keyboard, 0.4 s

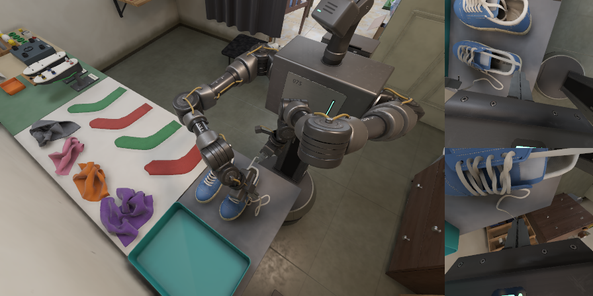R 96 786 308, 54 84 -7, 48 -24 85, 2. L 138 780 472, -35 93 -6, 55 26 79, 0. Base. Camera 920, -4 83 56, 100 4 0

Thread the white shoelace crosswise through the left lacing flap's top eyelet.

R> a2 f22 s41 k4 q21 j15 x2
